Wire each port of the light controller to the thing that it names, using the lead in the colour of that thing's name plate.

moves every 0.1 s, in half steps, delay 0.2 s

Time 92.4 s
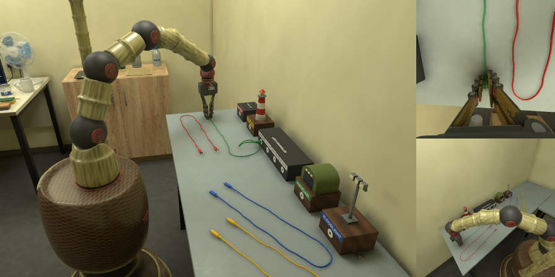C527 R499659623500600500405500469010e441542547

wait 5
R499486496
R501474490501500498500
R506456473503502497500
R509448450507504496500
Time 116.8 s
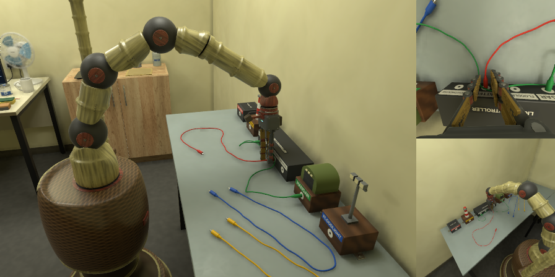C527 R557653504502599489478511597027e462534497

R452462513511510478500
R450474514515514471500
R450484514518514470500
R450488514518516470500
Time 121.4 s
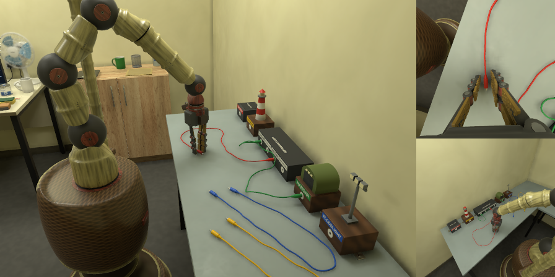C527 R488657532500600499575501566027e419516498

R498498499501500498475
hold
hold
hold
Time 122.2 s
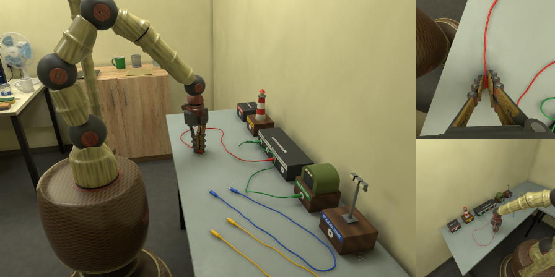C527 R488658532500600499575500566012e418516498

hold
R498500499
hold
hold
hold
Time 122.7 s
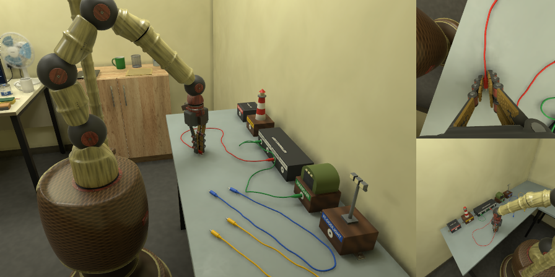C527 R488658532500600500575500566011e418516498

hold
R498486499
R499474502
R501456511504498495500
R504446522507494490500
R505448533513490479500
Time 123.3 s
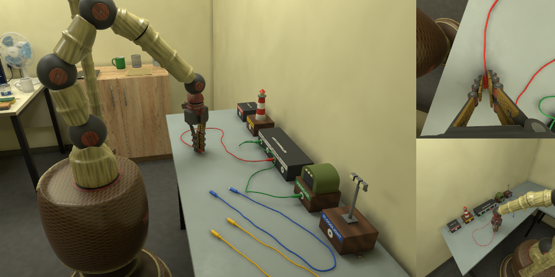C527 R488655532500600500575500566011e417516497

R506458542516486469500
R506466548517482464500
R509474551519478466500
R512480556514476475500
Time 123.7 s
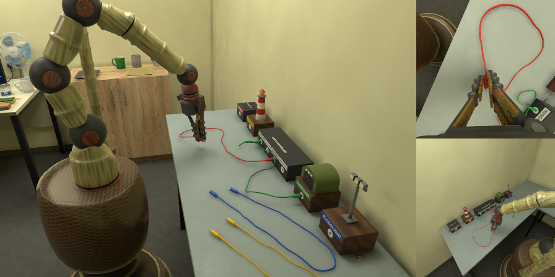C527 R490645539515599508569484570011e406513492

R516484564505476483500
R522484580499470489500
R523486595497464491500
R525488604497462491500
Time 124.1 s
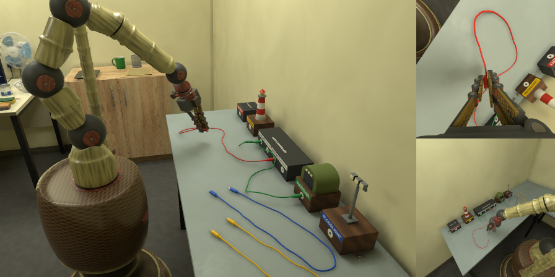C527 R493641552532593521551465579011e401513490

R525492610497462491500
R527496611495460490500
R526500606495462490500
R522504591497468491500
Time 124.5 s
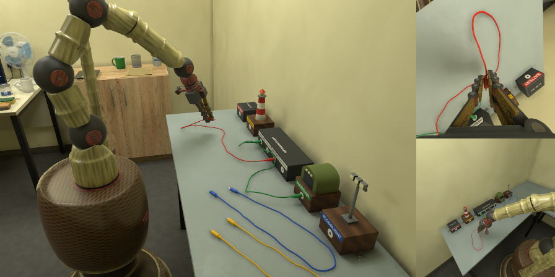C527 R499640575531591526525466591011e412515500

R517506574498472493500
R513506554501478498500
R512506541501482504500
R514508536503482509500
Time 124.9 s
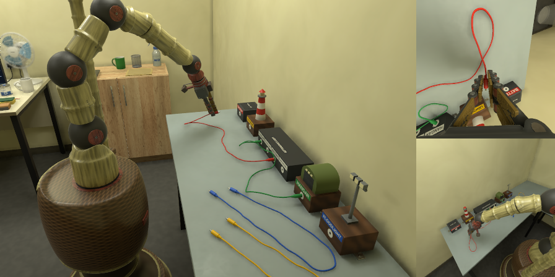C527 R504642595530591529499470595011e421519512

R517510534504480516500
R519514535506480523500
R522518536509480526500
R526526537509480526500
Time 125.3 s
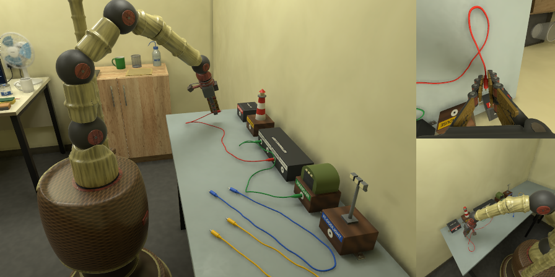C527 R507644603521592533489468594011e430523519

R527528535508484523500
R530524526506490514500
R528516517504496507500
R522506509
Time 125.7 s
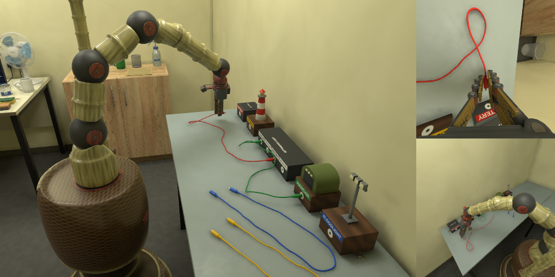C527 R513649612498592539482461590011e445533527

R516500503
R511498499501500498500
R506498500
hold
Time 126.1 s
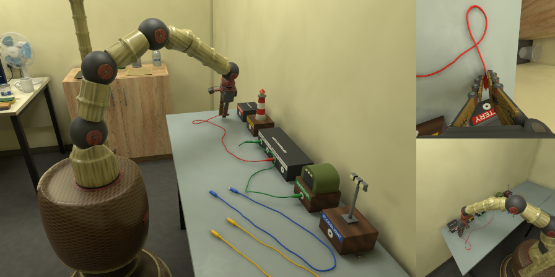C527 R519653616491591541482458589011e451538530

hold
hold
hold
hold
hold
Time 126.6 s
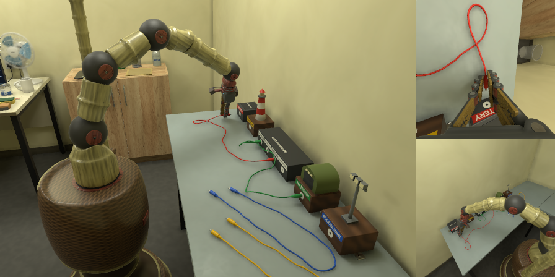C527 R520653616492591541481458589011e452539530

R508494500
R520494502
R534494506
R539494508
R534494506
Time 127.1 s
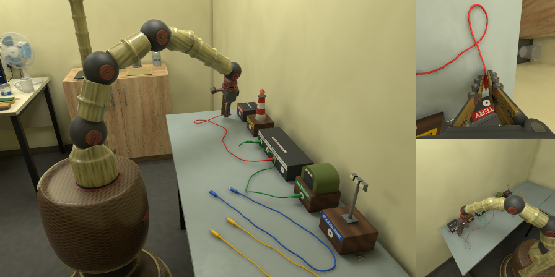C527 R522653616492591541481458589011e453540531

R526494504
R518492501
R513494500
R510496501
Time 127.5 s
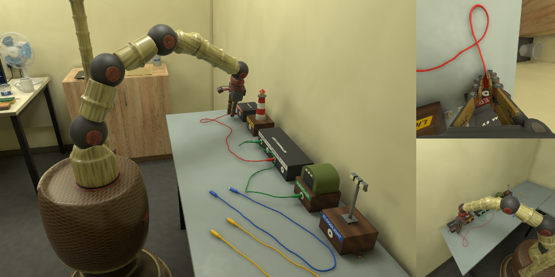C527 R530653618491591541481458589011e458544532

R510496501
R516494503
R518490501502502494500
R520488502
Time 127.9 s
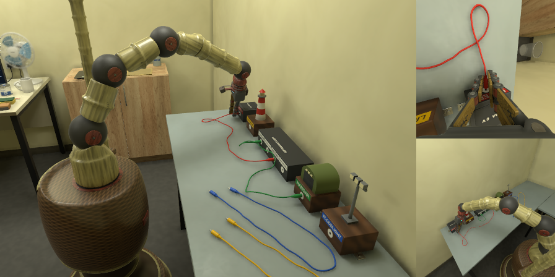C527 R532653619491591541481458589011e460546533

R522488503502504492500
hold
hold
hold
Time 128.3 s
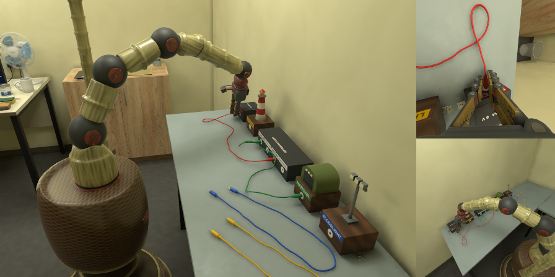C527 R534653619491591541481458589011e461547534

hold
R518488501
R520488502
R520488502502504492500
hold
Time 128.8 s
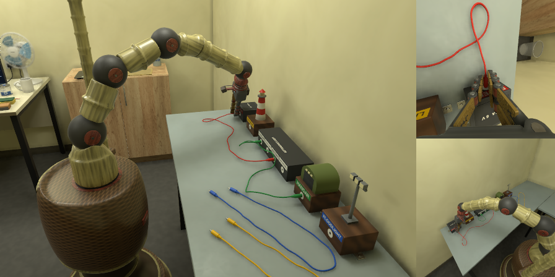C527 R534653619491591541481458589011e462547534

hold
hold
R508490500501500496500
R502492499501500498500
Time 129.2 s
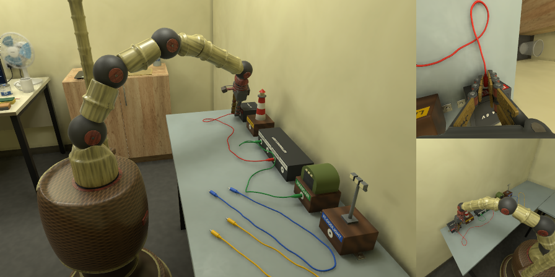C527 R535653619492591541482458589011e462547534

R501494498501500498500
R499494498500500500510
R499494498500500500507
hold
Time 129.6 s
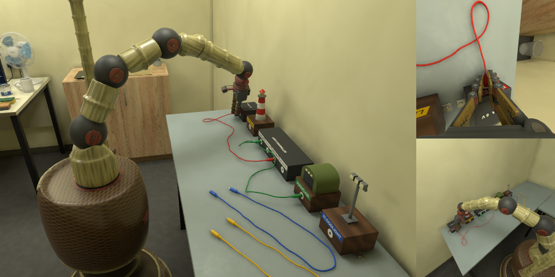C527 R535653619492591541481458589011e462547534

hold
hold
hold
R494496498
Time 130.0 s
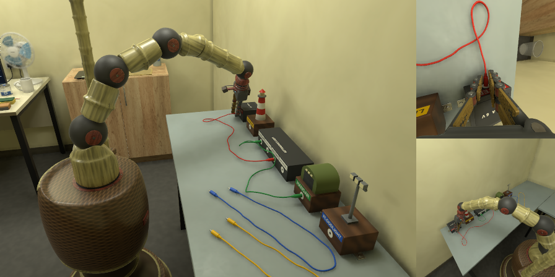C527 R535653619491591541481458589018e462547534

R489496496
R482496497
R480496496
R482496497
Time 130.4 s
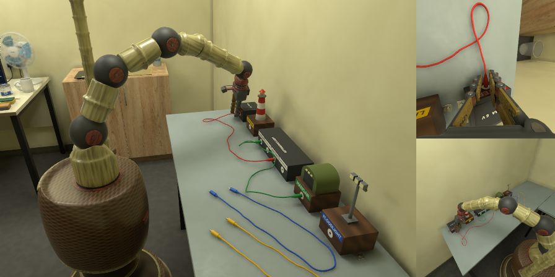C527 R534653619492591541481458589018e461546533

R490494497
hold
hold
R499496498500500500482
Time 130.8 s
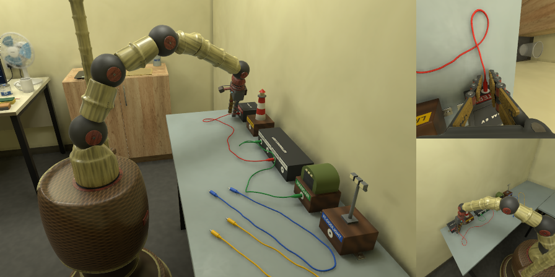C527 R531653619492591541481458589018e459544533

hold
R496496499
hold
hold
hold
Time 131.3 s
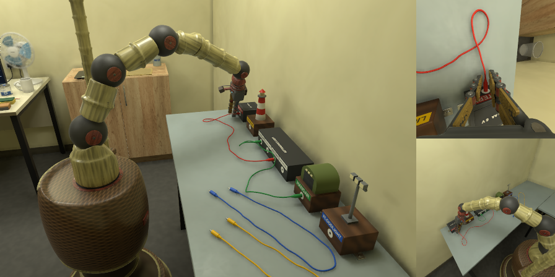C527 R531653619492591541481458589016e459544533

hold
hold
hold
hold
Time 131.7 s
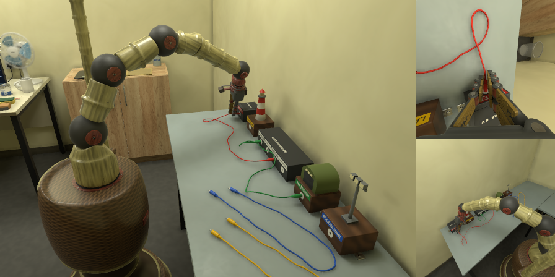C527 R531653619492591541481458589009e459544533

R497496497
R495496496499500502500
hold
R493498496
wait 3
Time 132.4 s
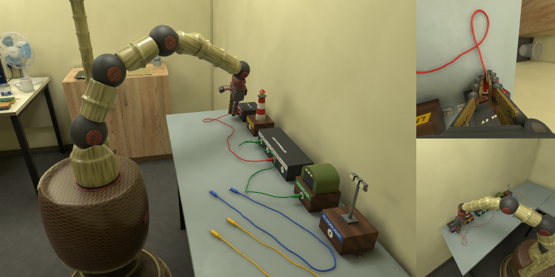C527 R531653619491591541481458589008e459544533

R497496497500500500500
hold
hold
hold
R499496498
hold
hold
hold
R498496499500500500518
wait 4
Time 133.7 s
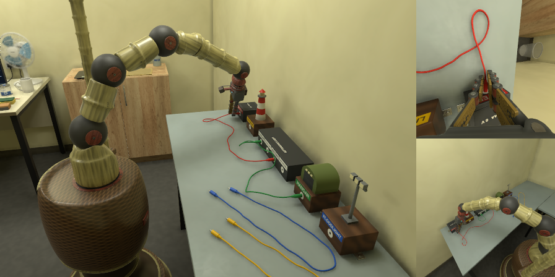C527 R531653619491591541481458589008e459545533

hold
R497496497
hold
hold
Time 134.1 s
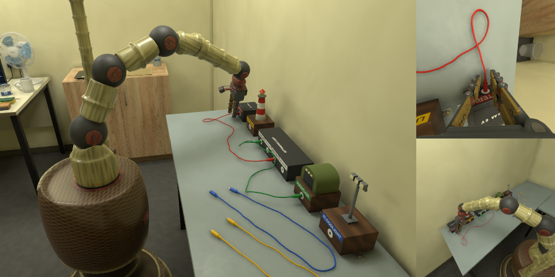C527 R531653619491591541481458589027e459545533

hold
R493486489
R490476478500500500518
R489464455500498494500
R488462431496496484500
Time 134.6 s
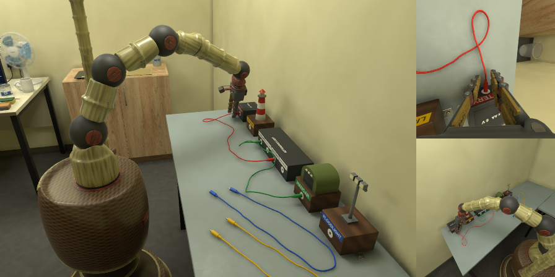C527 R531652618491591541481458589027e459544532

R487464421492492472500
R487472419489488461500
R488482423485484454500
R489488428481482452500
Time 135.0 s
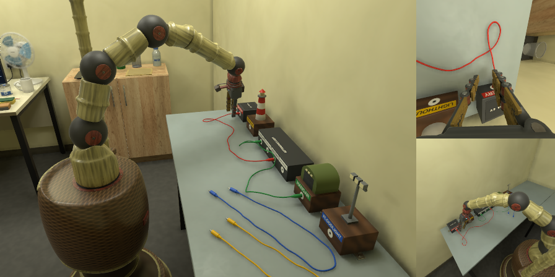C527 R529645605501592539473463589039e450534524

R491488428479478458500
R493490427478474464500
R496492424477472472500
R497494422479470481500
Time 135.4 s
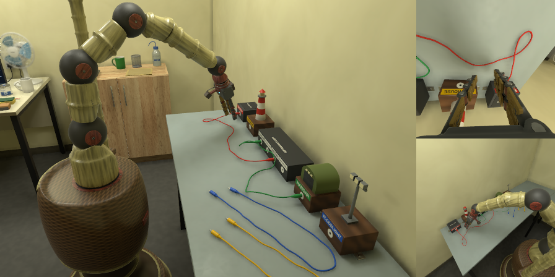C527 R527643589527592530452486586045e434524514

R498492411477466485500
R499492401475462486500
R498494397474460488500
R498494397474460488500
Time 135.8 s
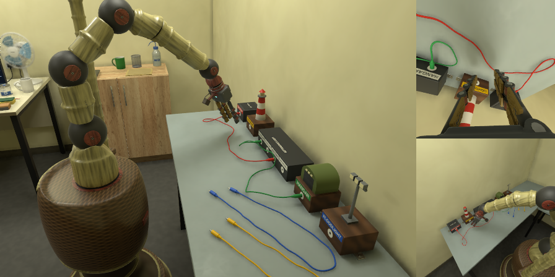C527 R526641571536590524432508573045e427520506

R498496397472462487500
R498496397472462489500
R498496399471460491500
R499496399471460491500
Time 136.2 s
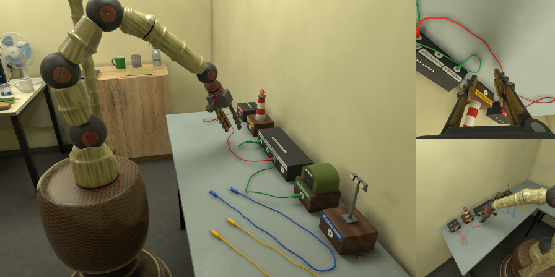C527 R526641549538590519415526546045e421517498

R500496398473462492500
R500498398473462494500
R499496399471462493500
R499498401470462495500
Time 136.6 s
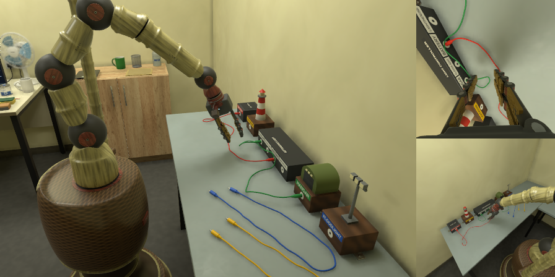C527 R526641530539591514408537516045e416516493

R499498401472462496500
R499500399471462498500
R499500399470462501500
R501500402473464506500
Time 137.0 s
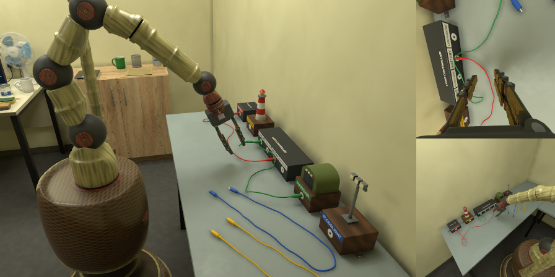C527 R526641506540591507412540477044e414515489

R503500407476464518500
R504500411479466527500
R507504416486470533500
R506506420491474537500
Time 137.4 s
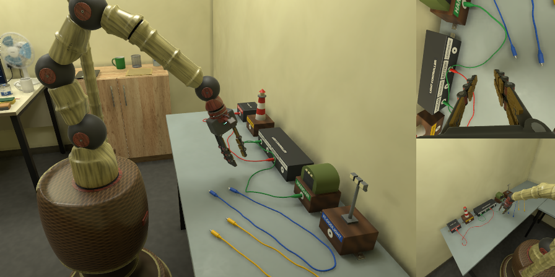C527 R526641488536593502420532449045e417515486

R502510419496478534500
R499516420498482527500
R496524438499490516500
R493528460500496508500
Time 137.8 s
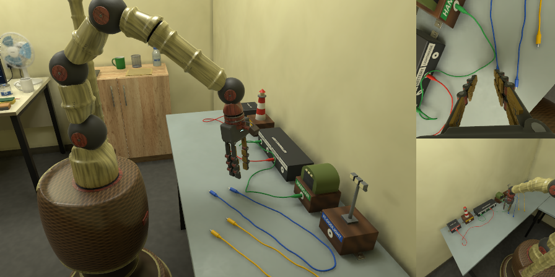C527 R527643468509600500431506428045e432517480

R491524483499498504500
R493518496
R496510501
R498506501
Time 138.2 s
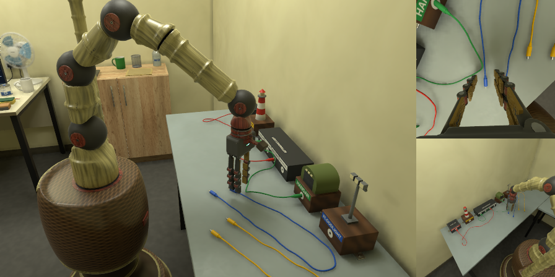C527 R527649458500600501434501425045e440521476

hold
hold
hold
hold
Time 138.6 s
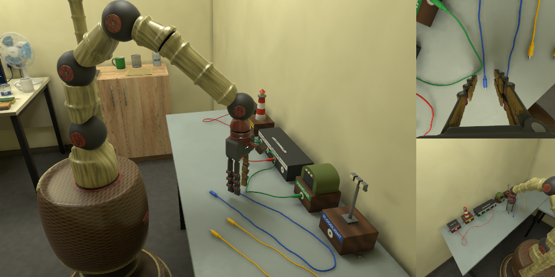C527 R526651459500600500434500425045e440521476

hold
R498498501
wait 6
R494504505500498500482
R489512509
R488522511500498500500
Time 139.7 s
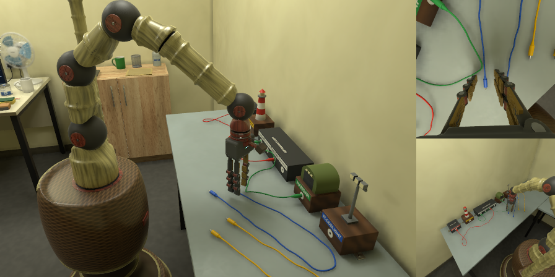C527 R526652459500600500434500425045e440521476

R491524510500498500500
R494520505
R496512501
R496504499
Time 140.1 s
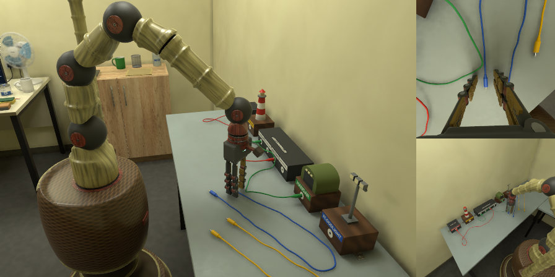C527 R524656461500600500436500424039e441522477

hold
R498502499
hold
hold
R498500499
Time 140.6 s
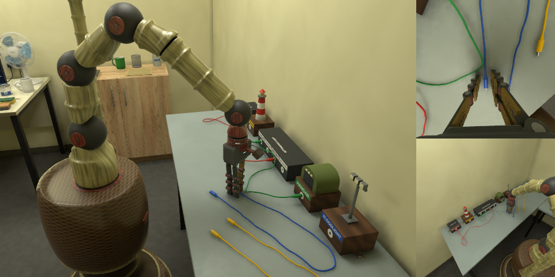C527 R524658461500600500436500423027e442523477

R498500499501498498490
R498500499501498498490
R496500499500500500474
hold
R498498499
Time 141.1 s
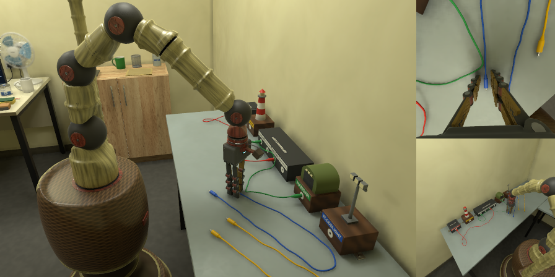C527 R524658461500600500436500423026e442523477

hold
hold
hold
hold
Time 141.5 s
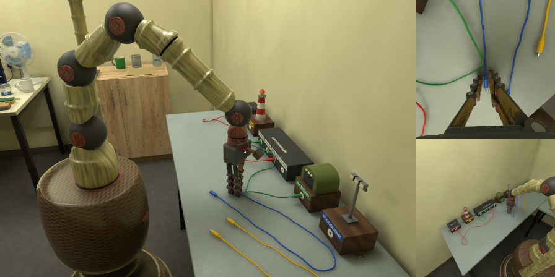C527 R524658461500600500436499423017e442523477

hold
R498498499
hold
R498500499
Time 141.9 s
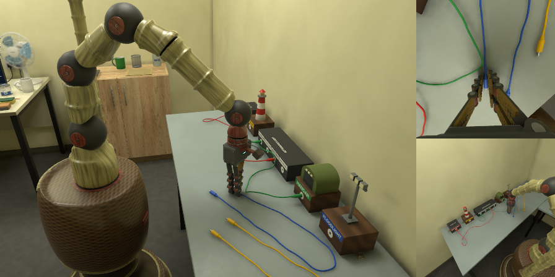C527 R524658461500600500436500423011e442523477

hold
R498502499
hold
hold
R498500499
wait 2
R498488499
R498476501501502498500
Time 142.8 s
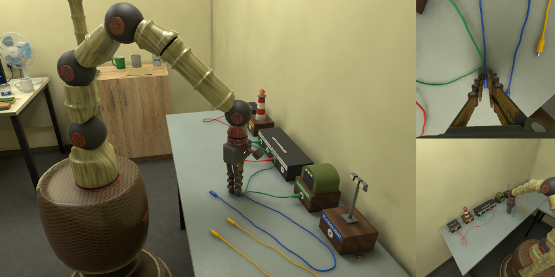C527 R524658461500600500436500423010e442523477

R498456508500508494500
R499444516500518487500
R499446525500528479500
R499458531502538471500
